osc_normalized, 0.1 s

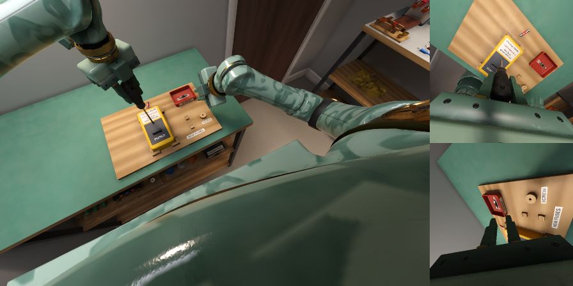R 494 -142 123, 60 28 -75, -78 4 -62, 20. L 499 58 213, 0 1 -100, 52 -85 -1, 32. Camera 125 -26 537, 37 -18 -91, -44 -90 0

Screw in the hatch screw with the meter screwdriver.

[0.000, 0.000, 0.000, 0.000, 0.000, 0.000, 0.64, -0.001, 0.004, 0.000, -0.002, -0.001, -0.336, 0.59]
